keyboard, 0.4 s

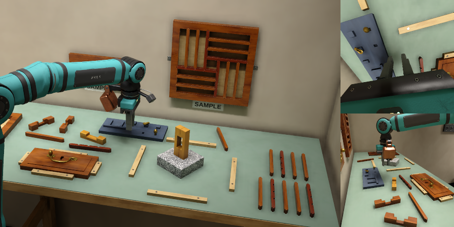R -111 836 1493, 0 100 0, -19 0 -98, 23. Camera 1777, 2 46 89, 100 -5 0

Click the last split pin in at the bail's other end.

> d66 f6 w34
